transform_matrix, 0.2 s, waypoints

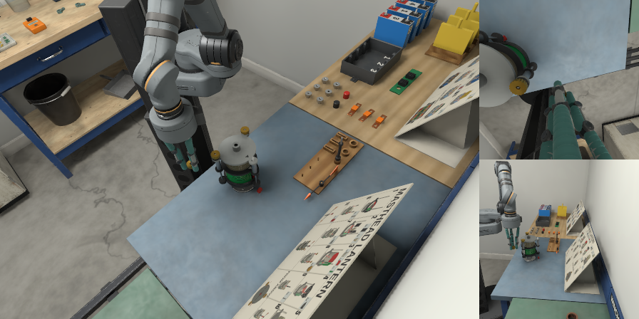R 169 -391 994, 0 -1 -100, -1 -100 1, 23. Base. Camera 512 -845 1667, -25 57 -78, 96 25 -12
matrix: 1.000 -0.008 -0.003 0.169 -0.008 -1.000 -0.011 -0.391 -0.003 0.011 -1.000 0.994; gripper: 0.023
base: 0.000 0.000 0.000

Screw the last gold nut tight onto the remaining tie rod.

matrix: 0.959 0.284 0.005 0.188 0.284 -0.959 0.001 -0.387 0.005 0.001 -1.000 1.042; gripper: 0.018
